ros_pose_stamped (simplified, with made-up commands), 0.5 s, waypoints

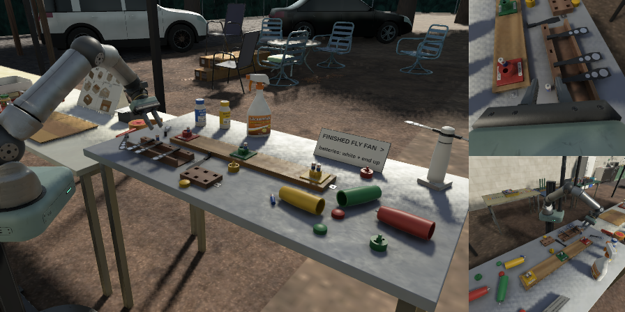R 371 461 81, 50 -51 -70, -72 -70 0, 33. Base. Camera 683 -922 566, 1 91 -41, 100 -1 0
pose: {position: {x: 0.3711, y: 0.4611, z: 0.0811}, orientation: {x: 0.850, y: -0.359, z: 0.355, w: 0.148}}
gripper: {position: 0.0329}
base: {forward: 0.0000, left: 0.0000, turn_left: 0.000}

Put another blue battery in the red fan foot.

pose: {position: {x: 0.3693, y: 0.4615, z: 0.0410}, orientation: {x: 0.852, y: -0.355, z: 0.356, w: 0.147}}
base: {forward: 0.0000, left: 0.0000, turn_left: 0.001}
